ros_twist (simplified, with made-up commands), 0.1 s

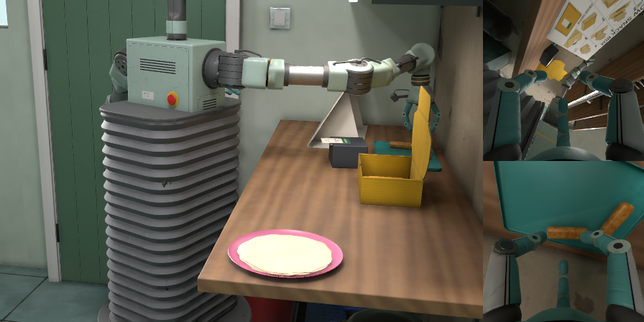R 502 -650 102, 4 -8 -100, 98 21 2, 60, tips 0 -38 147, 33 19 146, -33 19 146. L 377 35 146, 10 -98 -14, 93 5 35, 58, tips 0 37 146, 32 -19 146, -32 -19 147. Base. Camera -1483 -1308 558, 79 55 -28, 57 -82 2

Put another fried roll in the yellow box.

right_twist: {linear: {x: 0.001, y: -0.003, z: 0.004}, angular: {x: 0.00, y: 0.00, z: 0.00}}
right_gripper: {position: 0.060}
right_thumb: {thumb_x: 0.000, thumb_y: 0.000, thumb_z: 0.000}
right_index: {index_x: 0.000, index_y: 0.000, index_z: 0.000}
right_middle: {middle_x: 0.000, middle_y: 0.000, middle_z: 0.000}
left_twist: {linear: {x: 0.000, y: 0.000, z: 0.000}, angular: {x: 0.00, y: 0.00, z: 0.00}}
left_gripper: {position: 0.058}
left_thumb: {thumb_x: 0.000, thumb_y: 0.000, thumb_z: 0.000}
left_index: {index_x: 0.000, index_y: 0.000, index_z: 0.000}
left_middle: {middle_x: 0.000, middle_y: 0.000, middle_z: 0.000}
cmd_vel: {linear: {x: 0.000, y: 0.000}, angular: {z: 0.00}}
